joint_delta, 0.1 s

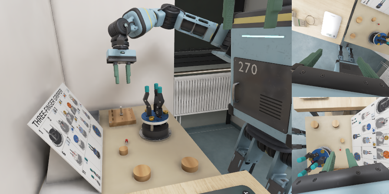R joints 125 30 -127 74 -44 64 111, 559 -185 288, 6 35 -94, 99 8 10, 34. L joints 124 39 -74 104 -58 115 -104, 336 184 480, 0 0 -100, 0 -100 0, 110. Torso joints 519. Base. Camera 670 547 473, -25 -91 -33, -96 28 -4

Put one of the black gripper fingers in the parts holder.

R566480502529492557516500 L499500500501500499500500 B500500500
